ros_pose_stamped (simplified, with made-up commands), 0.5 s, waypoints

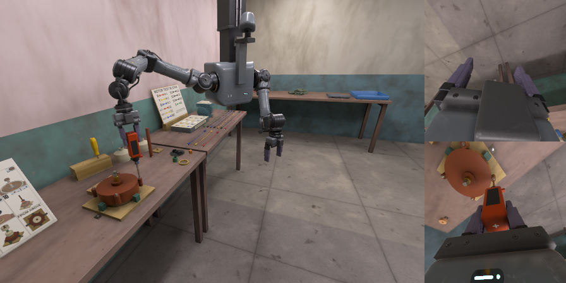R 291 -736 1070, 18 2 -98, -11 99 0, 46. L 462 -46 867, 0 0 -100, 7 -100 0, 94. Base. Camera 1132 -845 1374, -79 48 -38, 53 85 -3
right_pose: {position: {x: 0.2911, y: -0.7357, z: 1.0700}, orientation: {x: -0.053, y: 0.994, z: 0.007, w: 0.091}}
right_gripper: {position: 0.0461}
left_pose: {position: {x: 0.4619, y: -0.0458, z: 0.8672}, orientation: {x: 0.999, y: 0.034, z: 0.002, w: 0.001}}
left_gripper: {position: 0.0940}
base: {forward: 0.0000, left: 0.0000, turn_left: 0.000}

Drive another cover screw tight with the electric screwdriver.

right_pose: {position: {x: 0.2906, y: -0.7341, z: 1.0597}, orientation: {x: -0.053, y: 0.994, z: 0.006, w: 0.090}}
right_gripper: {position: 0.0361}
left_pose: {position: {x: 0.4615, y: -0.0442, z: 0.8671}, orientation: {x: 0.999, y: 0.034, z: 0.002, w: 0.000}}
base: {forward: 0.0000, left: 0.0000, turn_left: -0.001}
